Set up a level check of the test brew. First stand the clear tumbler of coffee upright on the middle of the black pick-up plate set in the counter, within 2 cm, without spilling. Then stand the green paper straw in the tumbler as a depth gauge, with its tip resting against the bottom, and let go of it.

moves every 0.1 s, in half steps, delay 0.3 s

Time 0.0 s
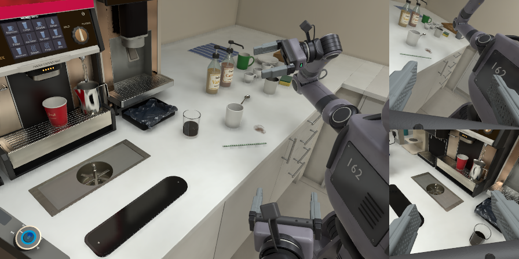C534 R554579462404529498487463592094e620615512 L553607352533507594592474470094e587645271

hold
R494510505499502498500
R487524513496508498500
R476544524492514496500
R464562535488518494500
R456574542485520494500
R455580543485524494500
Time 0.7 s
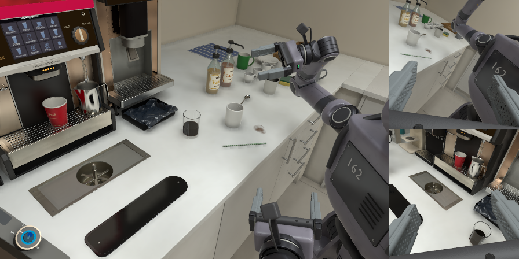C534 R551584465405531502491466594094e616620512 L553607352533507594592474470094e587645271

R455584543485526494500
R455584543485524491500
R454584546485524491500
R456582544485524494500
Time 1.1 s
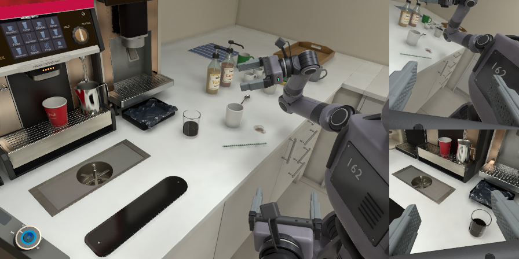C534 R541601474408536514506477597094e610639506 L553607352533507594592474470094e587645271

R455582543485524494500
R455582543484524492500
R456582542484524492500
R456582542485524494500
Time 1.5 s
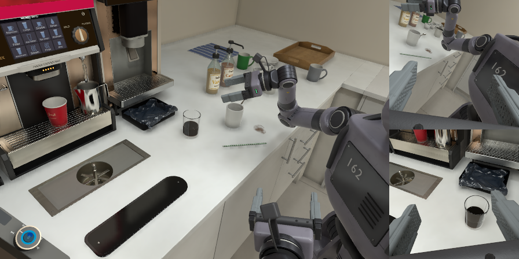C534 R531619483413543525522487597094e612651501 L553607352533507594592474470094e587645271

R459574539488522494500
R467564533488518494500
R474548525491514495500
R481534518493510498500
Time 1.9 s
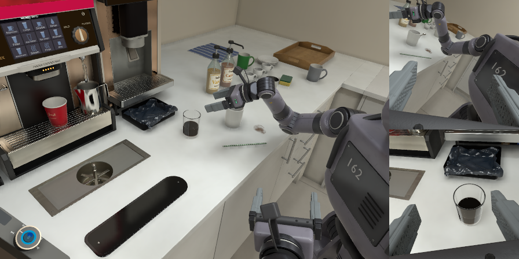C534 R522637492421551534538496593094e613657498 L553607352533507594592474470094e587645271

R490518510497506500500
R498508504
hold
hold
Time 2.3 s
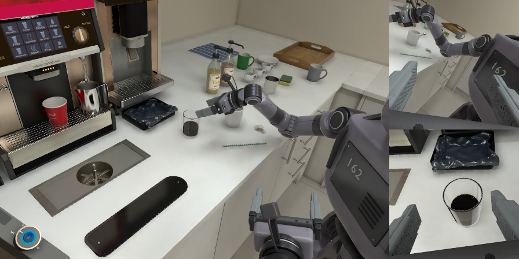C534 R518645496425555538545500589094e612659496 L553607352533507594592474470094e587645271

R498502501
R492514506
R484528515
R474544525
R469556532
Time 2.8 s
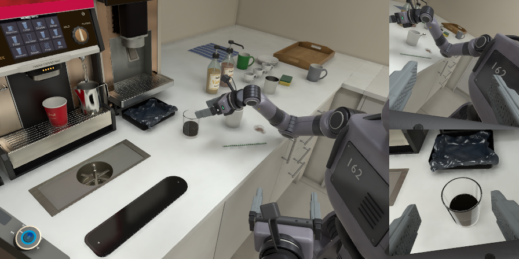C534 R517646497425555538545500589094e612659496 L553607352533507594592474470094e587645271

R465556530
R464552525
R463546521498500501500
R465542517
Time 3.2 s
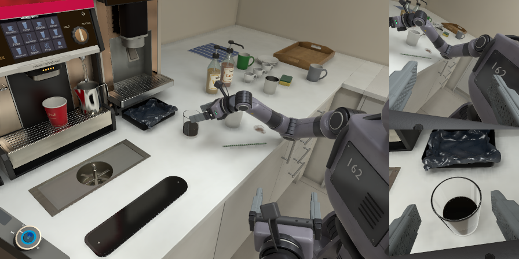C534 R511657503426555538545499589094e613662494 L553607352533507594592474470094e587645271

R473532514
R482522509
R491510505
R497504502
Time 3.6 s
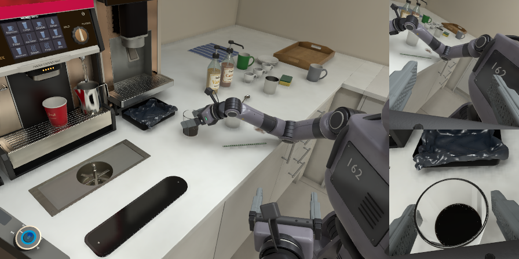C534 R504666507425555537545500589094e611663492 L553607352533507594592474470094e587645271

hold
R500500500
R500500500500500500460
R502500499500500500460
R500500500500500500460
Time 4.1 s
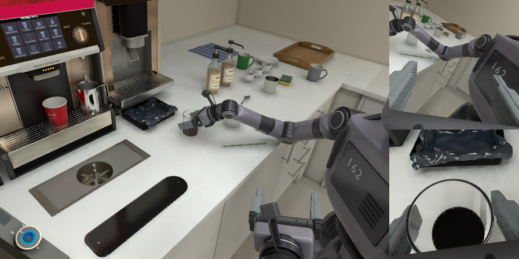C534 R502668507425555537545500589094e610663491 L553607352533507594592474470094e587645271

hold
R500500500500500500490
R500500500500500500490
R500496500500500500490
R499480496
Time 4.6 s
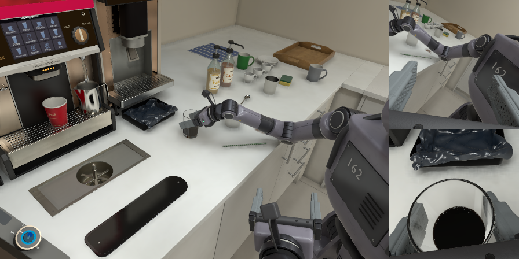C534 R502668507425555538545500589078e610663491 L553607352533507594592474470094e587645271

R495460486
R485448461500496500500
R478452433500492500500
R469468411500490500500e457494483
